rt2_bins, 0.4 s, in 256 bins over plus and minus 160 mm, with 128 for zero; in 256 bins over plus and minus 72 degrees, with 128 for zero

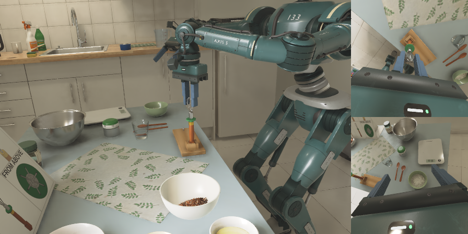R 506 -280 249, 77 16 -61, 20 -98 0, 110. L 558 118 176, 0 1 -100, 34 -94 -1, 24. Base. Camera 917 936 450, -33 -88 -34, -93 37 -5

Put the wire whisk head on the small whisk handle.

0 128 128 128 128 128 128 0 128 128 127 128 128 48 207 128 128 128
